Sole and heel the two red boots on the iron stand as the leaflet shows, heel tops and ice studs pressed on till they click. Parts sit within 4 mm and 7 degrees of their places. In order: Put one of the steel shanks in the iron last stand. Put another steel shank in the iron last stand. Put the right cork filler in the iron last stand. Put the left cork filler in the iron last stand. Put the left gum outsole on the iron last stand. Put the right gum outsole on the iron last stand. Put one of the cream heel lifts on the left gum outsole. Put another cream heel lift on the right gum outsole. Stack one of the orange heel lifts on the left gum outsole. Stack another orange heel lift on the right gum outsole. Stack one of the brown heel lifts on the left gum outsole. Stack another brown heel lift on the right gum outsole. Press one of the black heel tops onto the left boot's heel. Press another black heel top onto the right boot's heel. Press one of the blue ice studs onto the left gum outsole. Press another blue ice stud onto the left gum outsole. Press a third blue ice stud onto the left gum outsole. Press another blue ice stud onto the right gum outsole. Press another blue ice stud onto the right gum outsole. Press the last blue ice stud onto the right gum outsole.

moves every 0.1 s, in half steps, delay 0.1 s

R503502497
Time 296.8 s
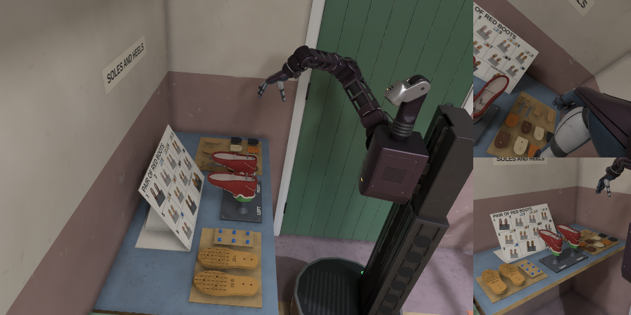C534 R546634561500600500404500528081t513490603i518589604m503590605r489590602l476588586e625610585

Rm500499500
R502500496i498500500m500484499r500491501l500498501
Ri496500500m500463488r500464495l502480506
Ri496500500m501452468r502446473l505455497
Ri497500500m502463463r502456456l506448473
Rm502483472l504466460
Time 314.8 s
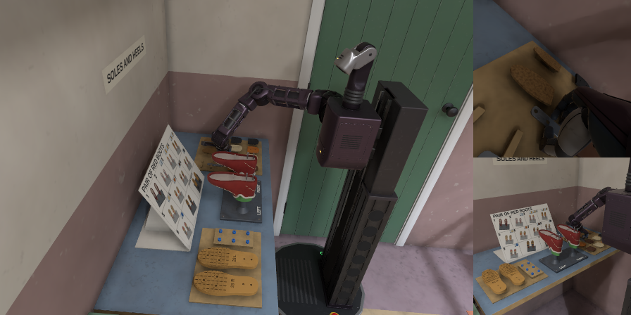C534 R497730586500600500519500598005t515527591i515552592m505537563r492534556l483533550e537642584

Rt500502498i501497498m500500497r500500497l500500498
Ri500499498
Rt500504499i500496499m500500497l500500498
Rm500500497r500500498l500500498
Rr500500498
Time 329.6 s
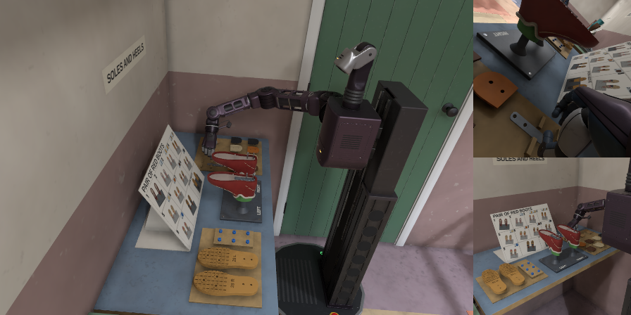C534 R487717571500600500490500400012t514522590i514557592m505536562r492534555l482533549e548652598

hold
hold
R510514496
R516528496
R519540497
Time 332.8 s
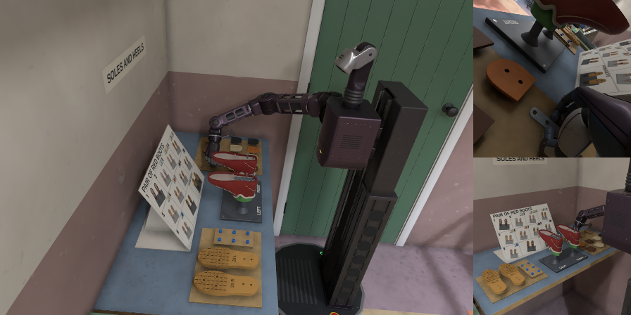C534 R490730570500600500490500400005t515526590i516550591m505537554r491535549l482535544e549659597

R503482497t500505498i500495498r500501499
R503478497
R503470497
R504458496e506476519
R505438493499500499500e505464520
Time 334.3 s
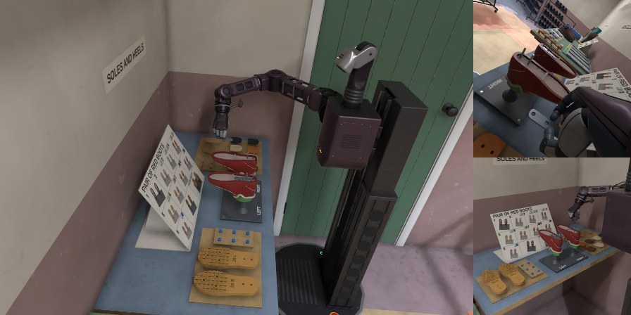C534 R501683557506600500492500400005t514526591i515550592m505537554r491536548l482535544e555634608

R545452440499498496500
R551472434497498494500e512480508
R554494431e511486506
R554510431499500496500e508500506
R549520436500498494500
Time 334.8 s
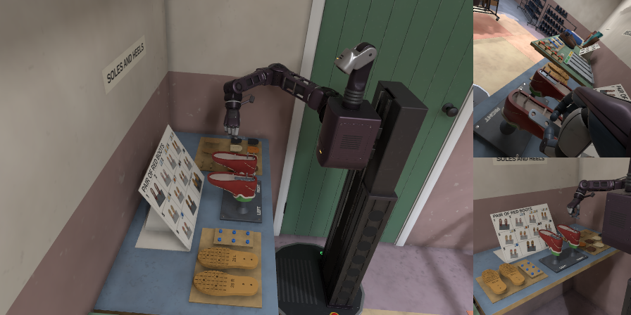C534 R514673541509600499493500400005t514526591i515550592m505537554r491536548l482535544e555627607

R540522446
R530518462500500497500
R516510479499500499500
hold
hold
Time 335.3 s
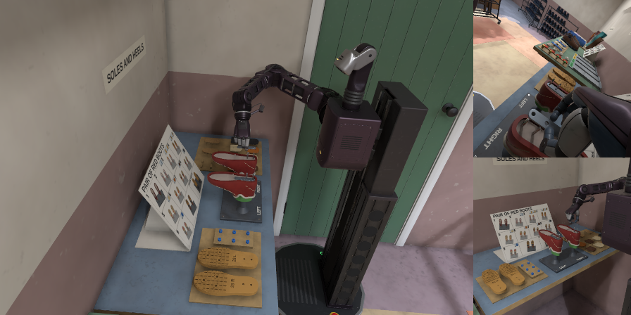C534 R523677529512599500494500400005t514526591i515550592m505537554r491536548l482535544e552628604

hold
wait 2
R500502497
R500504497
hold
hold
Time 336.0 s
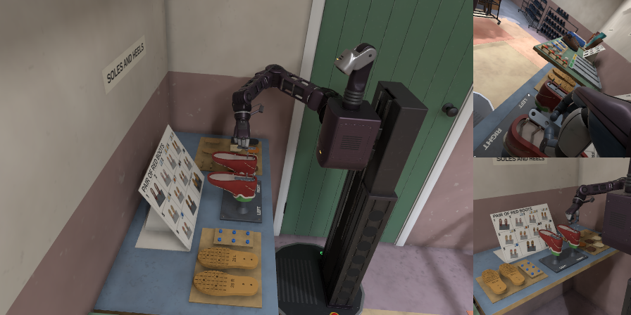C534 R523677529512599499494500400005t514526591i515550592m505537554r491536548l482535544e552628604

hold
R502512496500494497500
R502522496499490496500
R500520497500492497500
R501512499501500499500
R503510497500508500500
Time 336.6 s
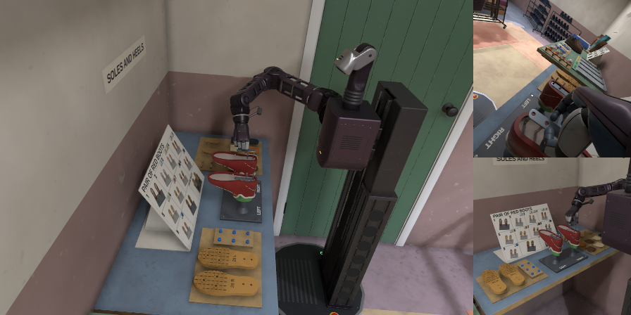C534 R523681529514599499499500400005t514526591i515550592m505537554r491536548l482535544e551630604

R503508497500514500500
R501508499501512501500
R500508497501508501500
R500508497500500500500
R502508496500492500500
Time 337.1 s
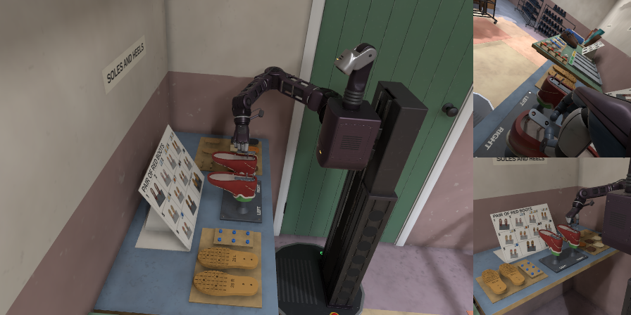C534 R523683529514599499491500400005t514526591i515550592m505537554r491536548l482535544e552631605

hold
hold
hold
R501506499
R501512499
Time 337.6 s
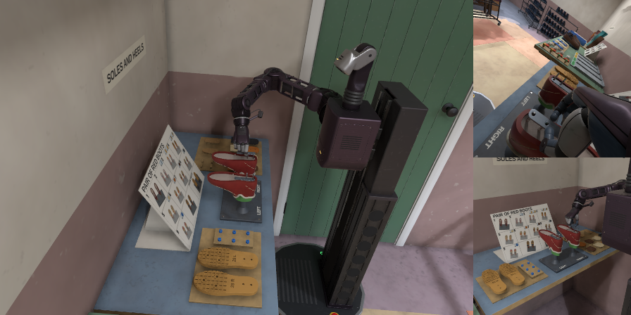C534 R523683529514599499494500400005t514526591i515550592m505537554r491536548l482535544e552631604

R501518499
R501518499
R502518496
R502516496
R501510499
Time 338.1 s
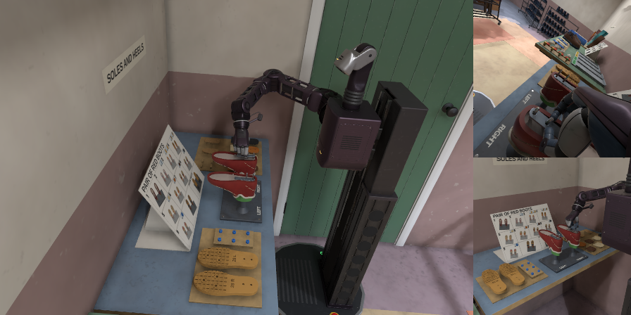C534 R523687529514599499494500400005t514526591i515550592m505537554r491536548l482535544e551633604

R501506499
hold
hold
hold
Rt501502499i501497499
Rt500499500i500499500
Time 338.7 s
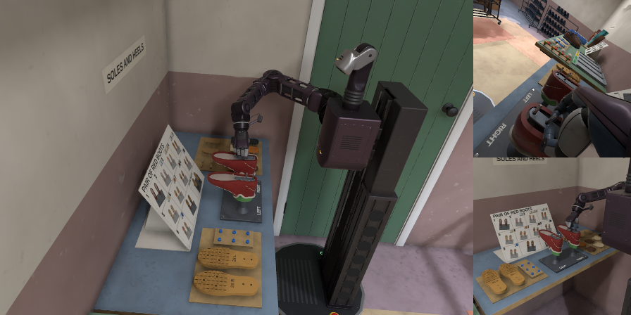C534 R523689529514599499494500400005t514526591i515550592m505537554r491536548l482535544e551634604

Rt500498500i500502500
Rt499495501i499505500
Rt499497500
R502502496t500499500i500504500m500499504r500500502l500500501
Ri500502500r500500503l500500502
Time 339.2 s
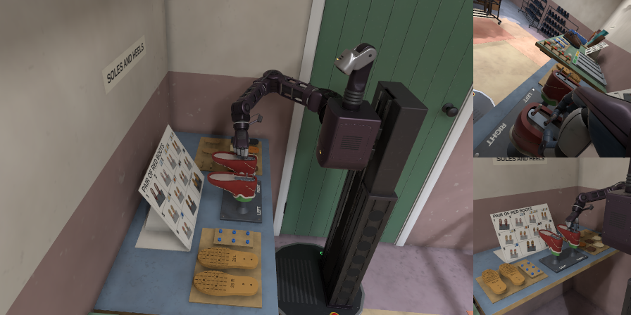C534 R523689530514599499494500400011t514522591i515554592m505537554r491536548l482535544e551634604

Rm500500505r500498505l500498504
R500492497m500500504l501498503e515490513
R500472497e518484516
R497452503r500500502l500500501e523486522
R492438515m500500501l500500501e527482524
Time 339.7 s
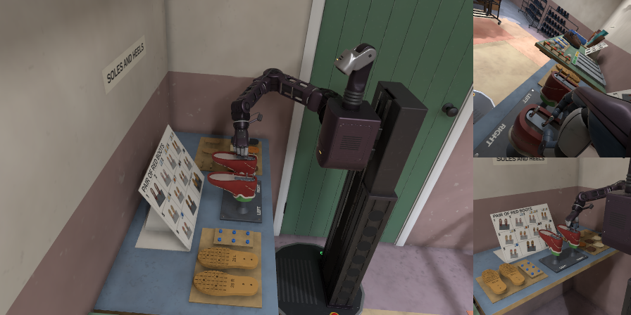C534 R523686529514599499494500400011t514523591i515556592m505537560r491534553l482533548e551632604

R479448536500500506500t499490500i499511499m500500501r500500502l500500501e534484528
R463472561501498513500t498485502i498516502m500500501l500500501
R453490579501498516500m500500501
R450500584501500516500t499492502l501500501
R448510583502500517500
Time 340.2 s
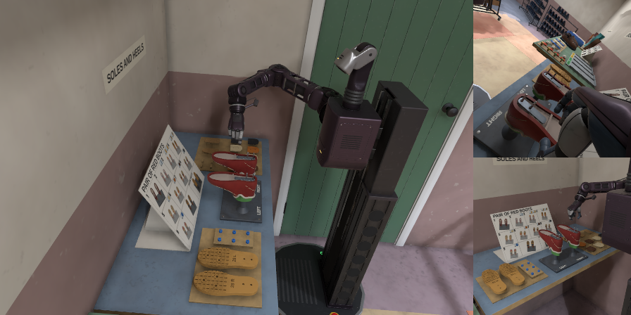C534 R515675543506600499495499400030t513510592i513570594m505536562r491534555l482533549e557629609

R451522580503498519500
R454534577503498519500t500499500e526518519
R456546573502500517500
R457558569502500517500
R462564565503500519500
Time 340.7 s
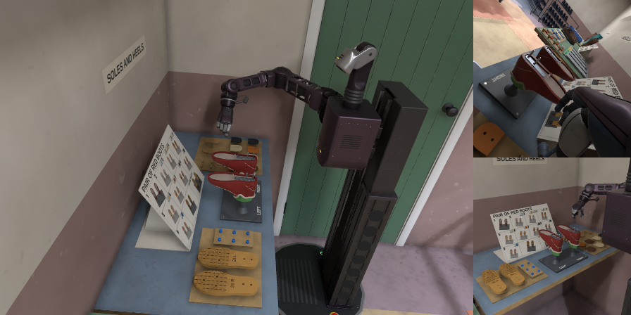C534 R501682565490600500496499400034t513507593i513572594m505536562r491534555l482533550e562634613

R463568561502500520500
R465574559502498520500
R468576557501498518500
R468576554502500517500
R468574551503500519500e489542485
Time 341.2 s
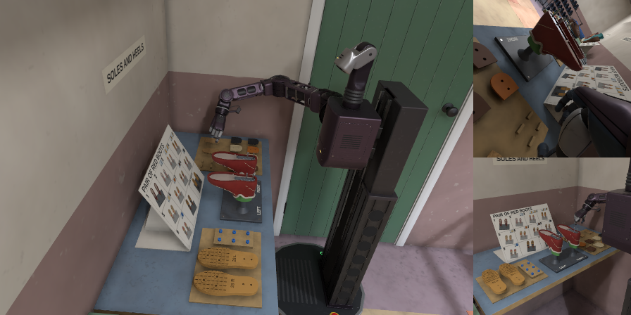C534 R490701583474597500497499400035t513507593i513572594m505536562r491534555l482533550e563644613

R471570548502500520500e487542482
R477558540501500518500
R485542528502500514500
R494524514502500509500
R500510503501500504500
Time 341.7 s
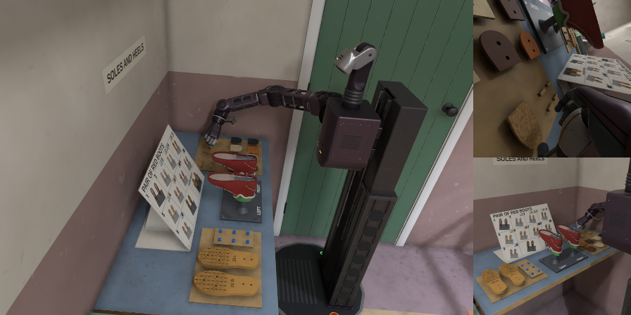C534 R482718596459591501497500400035t513507593i513572594m505536562r491534555l482533550e559654608

hold
hold
hold
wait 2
R504496496
hold
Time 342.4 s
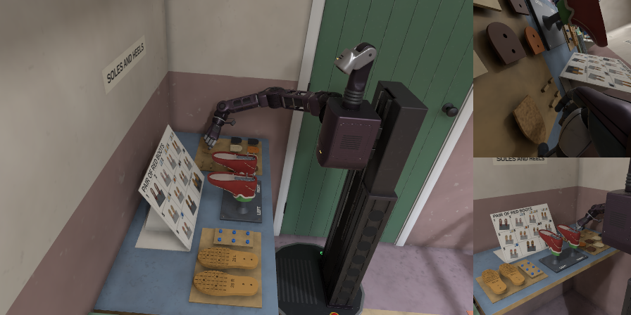C534 R481719597458591501497500400035t513507593i513572594m505536562r491534555l482533550e559655608

hold
hold
R509516495
R516530494
R514536495
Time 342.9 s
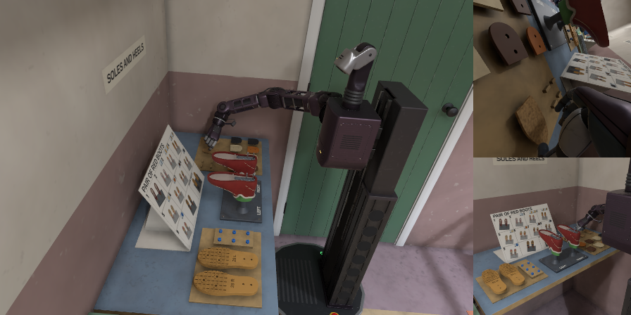C534 R482721596458591501497500400035t513507593i513572594m505536562r491534555l482533550e559656608

R507532496
R504524496
R503514494
R506506495
hold
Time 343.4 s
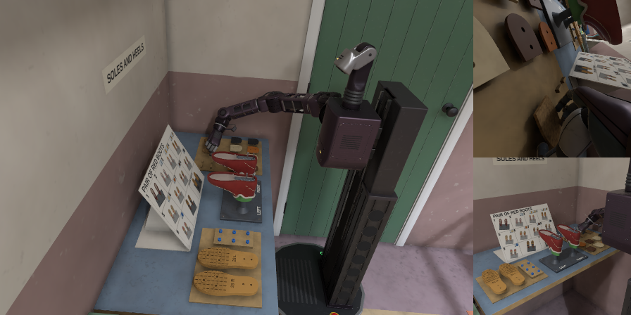C534 R483728596458591501497500400035t513507593i513572594m505536562r491534555l482533550e559660606

hold
Rt500505498i500495498
Rt500506497
hold
Ri500497499
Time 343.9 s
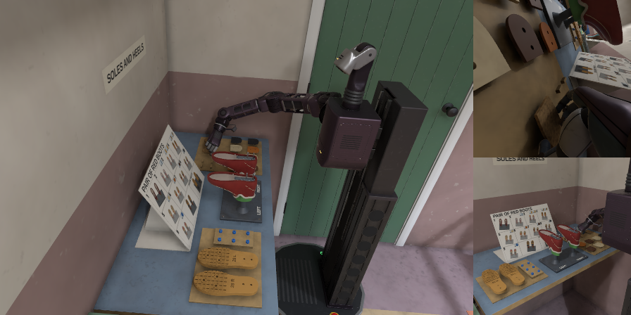C534 R483728596458591501497500400028t513512591i513567592m505536562r491534555l482533550e559660606

Rt500503500i500499499
Ri500496499
Rt501504500i501495499m500500497r500500497l500500498
hold
Rt501504499
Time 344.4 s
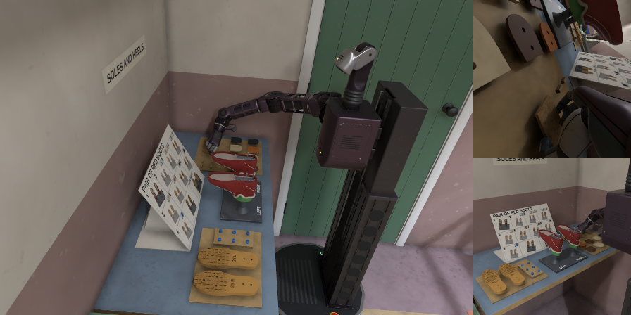C534 R483728596458591501497500400026t513513591i513566592m505537561r491534554l482533549e559660606

Rt500505499m500500497r500500498l500500498
Rr500500498
Rm500500497r500500498l500500498
hold
Ri500495499m500500498r500501498l500501498
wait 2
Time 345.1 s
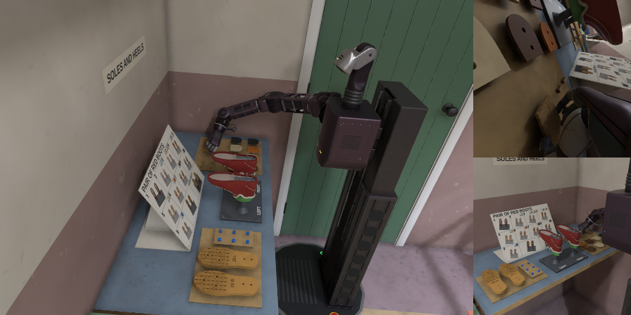C534 R483728596458591501497500400025t513514591i513566592m505537556r492534550l482534545e559660606

R503490497
R503480497m500501499r500501499
R503470494
R505464490
R508450479501498499500
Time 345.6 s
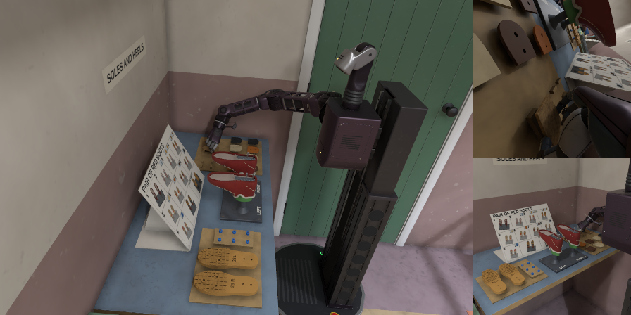C534 R483723596458591501497500400026t513514591i513566591m505538554r492535549l482534544e560658608

R513438461500500497500e516462523
R516428444500502494500e516454523
R520424436499500493500e515458519
R521426432499500493500
R520426430
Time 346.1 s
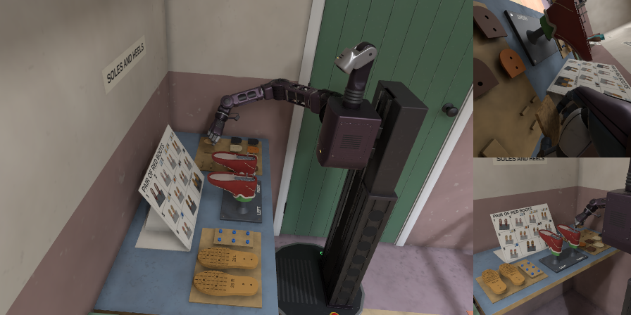C534 R486705584461592501497500400026t513514591i513566591m505538554r492536549l482534544e564647613

R520426430500502494500
R520426427499502493500
R522430426499500493500
R520432424499500493500
R522438420499500493500
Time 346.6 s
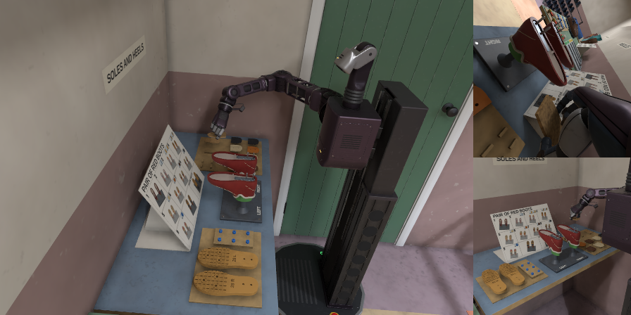C534 R492685565466594502496501400026t513514591i513566591m505538554r492536549l482534544e564637614

R523446416e489468491
R525464409499502496500e486468488
R527486408499502493500
R523514413499500493500
R522534423500500494500
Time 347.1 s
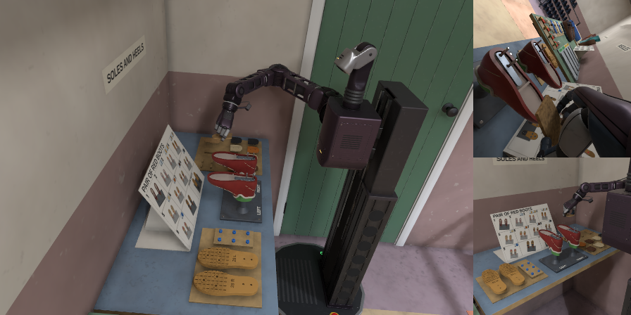C534 R498675542471596502495500400026t513514591i513566591m505538554r492536548l482534544e557629609

R518536440499500496500
R513526458
R508514479499500499500
hold
R502502496
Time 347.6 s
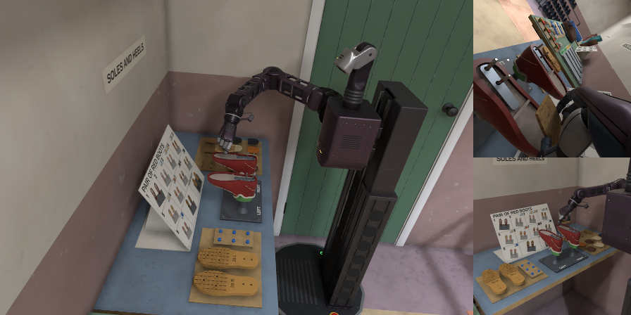C534 R501682531474597501495500400026t513514591i513566591m505538554r492536549l482534544e550630603

hold
R503502497
R504510499500502500500
R507520499e516504515
R506522497e515508516
R504518496501500499500e512512513
